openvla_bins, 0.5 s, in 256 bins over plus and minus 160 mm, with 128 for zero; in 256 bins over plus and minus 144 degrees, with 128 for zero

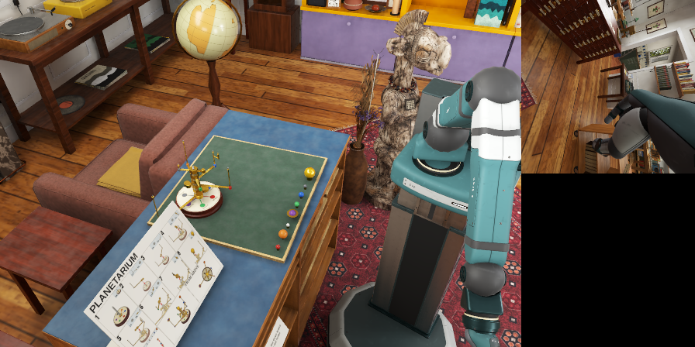R 399 432 879, -44 81 40, 44 58 -69, 20, tips 15 22 124, 15 72 125, 7 44 75. Base. Camera 1241, -4 -75 -66

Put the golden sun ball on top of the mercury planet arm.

127 128 128 128 128 128 54 128 128 128 128 128 128 128 128 128 138 127 119
